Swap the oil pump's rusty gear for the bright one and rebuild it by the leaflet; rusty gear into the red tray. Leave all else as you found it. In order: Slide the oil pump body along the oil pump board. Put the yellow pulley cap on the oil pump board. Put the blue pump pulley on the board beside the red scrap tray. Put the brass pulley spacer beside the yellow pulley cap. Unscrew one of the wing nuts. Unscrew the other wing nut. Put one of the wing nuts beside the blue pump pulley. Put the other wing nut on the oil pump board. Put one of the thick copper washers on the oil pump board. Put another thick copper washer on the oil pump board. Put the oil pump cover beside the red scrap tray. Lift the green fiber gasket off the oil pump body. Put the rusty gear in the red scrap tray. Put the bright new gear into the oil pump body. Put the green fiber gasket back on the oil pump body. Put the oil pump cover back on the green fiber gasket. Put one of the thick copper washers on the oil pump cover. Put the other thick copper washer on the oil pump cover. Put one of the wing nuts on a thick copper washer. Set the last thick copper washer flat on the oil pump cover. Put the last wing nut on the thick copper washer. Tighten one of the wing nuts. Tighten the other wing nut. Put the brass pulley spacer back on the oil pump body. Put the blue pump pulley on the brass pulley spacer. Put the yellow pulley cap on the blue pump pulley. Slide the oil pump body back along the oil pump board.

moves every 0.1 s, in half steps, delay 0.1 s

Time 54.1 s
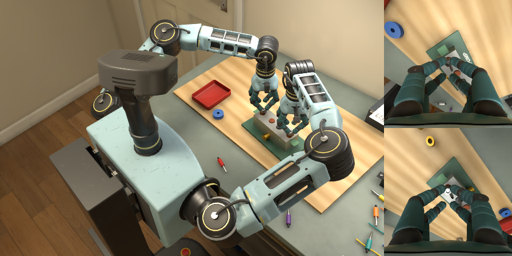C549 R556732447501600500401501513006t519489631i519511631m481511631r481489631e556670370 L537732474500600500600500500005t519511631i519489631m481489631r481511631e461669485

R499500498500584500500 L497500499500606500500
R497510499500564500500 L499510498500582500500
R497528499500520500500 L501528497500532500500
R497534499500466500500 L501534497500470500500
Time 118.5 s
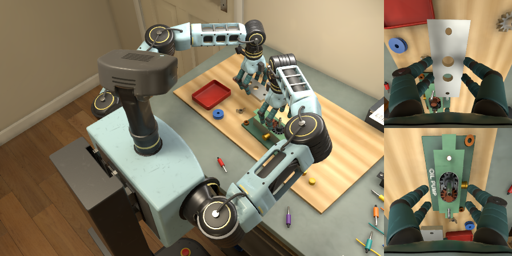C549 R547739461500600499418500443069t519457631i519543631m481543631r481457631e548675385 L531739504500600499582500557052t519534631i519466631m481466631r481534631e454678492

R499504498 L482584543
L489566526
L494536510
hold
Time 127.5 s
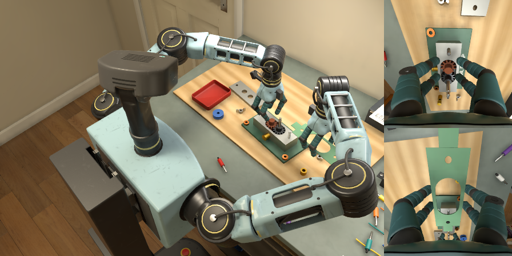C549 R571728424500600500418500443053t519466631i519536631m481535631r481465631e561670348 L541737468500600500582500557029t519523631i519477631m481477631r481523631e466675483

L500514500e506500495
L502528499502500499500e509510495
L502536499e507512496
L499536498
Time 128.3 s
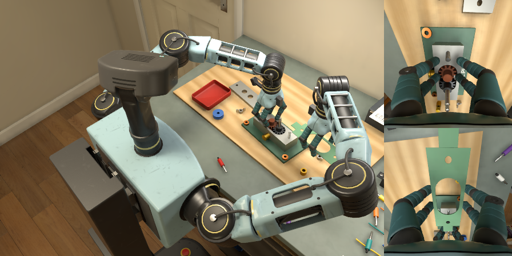C549 R571728424500600500418500443053t519466631i519536631m481535631r481465631e561670348 L541744468500600500582500557029t519523631i519477631m481477631r481523631e467677483

hold
Lt500495500i500505500m500505500r500495500
Lt500495500i500505500m500505500r500495500
Lt500495500i500505500m500505500r500495500
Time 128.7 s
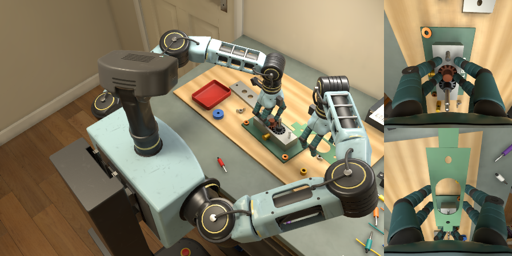C549 R571728424500600500418500443053t519466631i519536631m481535631r481465631e561670348 L541744468500600500582500557019t519518631i519482631m481482631r481518631e467677483

Lt500495500i500505500m500501500r500495500
Lt500495500i500505500r500501500
Lt500495500i500505500r500501500
Lt500495500i500505500
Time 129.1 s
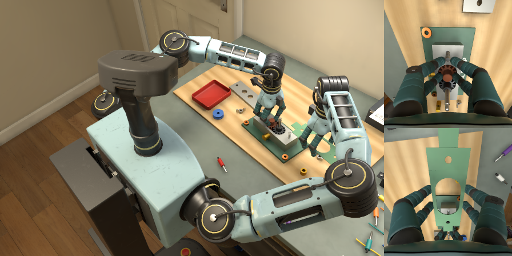C549 R571728424500600500418500443053t519466631i519536631m481535631r481465631e561670348 L541744468500600500582500557007t519511631i519488631m481482632r481517632e467677483

Lt500495500i500505500
Lt500495500i500505500
Lt500499499i500501499m500503499r500497499
Lt500496498i500506497m500509497r500491497
L497494499t500498498i500504498m500506498r500494498
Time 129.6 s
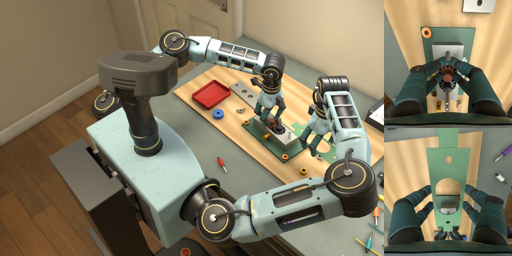C549 R571728424500600500418500443053t519466631i519536631m481535631r481465631e561670348 L541744468500600500582500557000t519506631i519493631m481483631r481516631e467677483

L497484499
L497470499
L496458500
L496454500
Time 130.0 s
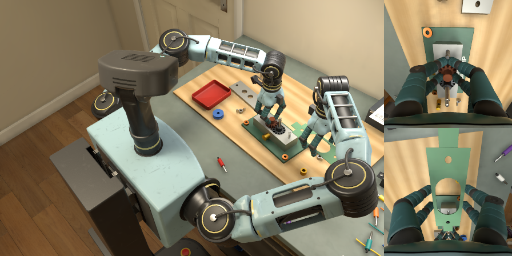C549 R571728424500600500418500443053t519466631i519536631m481535631r481465631e561670348 L541740468500600500582500557000t519506630i519493631m481483631r481516631e466676483

L497454499
L497442499
L496432500
L481430512
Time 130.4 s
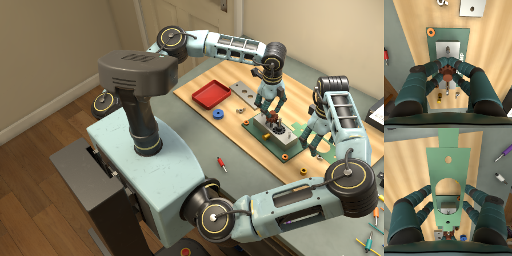C549 R571728424500600500418500443053t519466631i519536631m481535631r481465631e561670348 L541732468500600500582500557000t519506630i519493631m481483631r481516631e466673482

L464444530
L440472553
L420500572
L407520586
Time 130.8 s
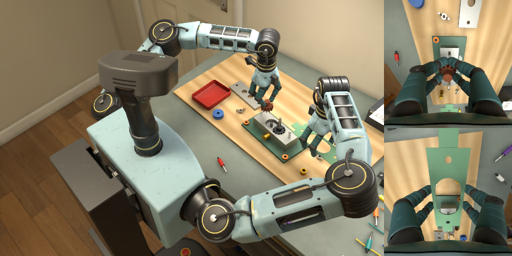C549 R572728424500600500418500443053t519466631i519536631m481535631r481465631e561670348 L535724473501600501582499557000t519506630i519493631m481483631r481516631e461669485

L402528589
L400530590
L400530590e404516540
L400530590
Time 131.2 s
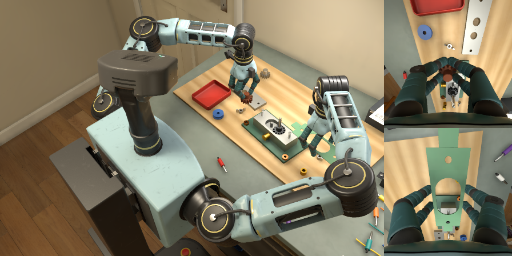C549 R571728424500600500418500443053t519466631i519536631m481535631r481465631e561670348 L519729488501600500582499557000t519506630i519493631m481483631r481516631e444671495

L400532590
L402532589
L402532589
L405530587
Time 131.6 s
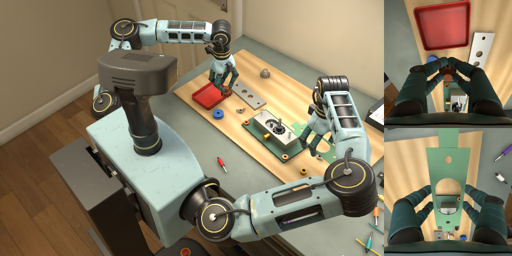C549 R571728424500600500418500443053t519466631i519536631m481535631r481465631e561670348 L502735504501600500582499557000t519506630i519493631m481483631r481516631e427675500

L411528581
L432528560
L457528538
L479520515
